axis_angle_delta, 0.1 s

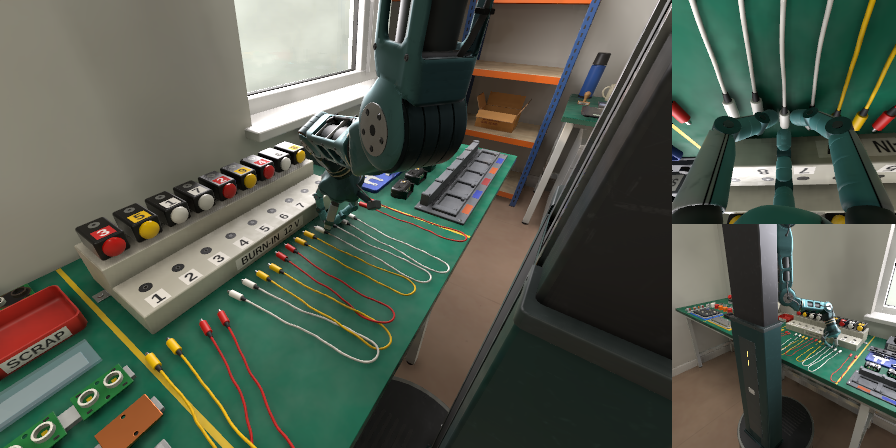R 329 -186 19, 27 -2 -96, 53 84 14, 18, tips 0 -17 152, 15 9 152, -15 9 152. Base. Camera -43 304 442, 48 -66 -58, -80 -60 2

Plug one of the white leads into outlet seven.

position: 0.4 -0.1 -0.1; rotation: 0.04 -1.00 0.00 0.7; gripper: 1.3; thumb: 0.0 0.4 0.0; index: -0.4 -0.2 0.0; middle: 0.0 0.0 0.0
base: 0.0 0.0 0.0
